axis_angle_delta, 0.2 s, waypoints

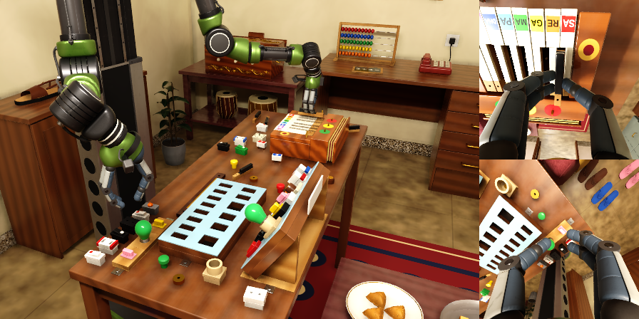R 443 -397 1020, 0 0 -100, -42 -91 0, 24, tips 0 -21 145, 12 20 147, -12 20 147. L 397 578 928, 1 -6 -100, -16 99 -6, 7, tips 0 11 145, 12 -13 146, -12 -12 146. Base. Camera 1099 -889 1511, -52 72 -45, 81 58 0

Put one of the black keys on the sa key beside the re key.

right position: 0.0 0.0 0.0; gripper: 2.4; thumb: 0.0 0.0 0.0; index: 0.0 0.0 0.0; middle: 0.0 0.0 0.0
left position: 0.0 0.0 -0.5; rotation: 0.56 -0.05 0.82 1.2; gripper: 0.0; thumb: 0.0 -0.9 -0.3; index: 0.0 0.8 -0.3; middle: 0.0 0.8 -0.3
base: 0.0 0.0 0.0
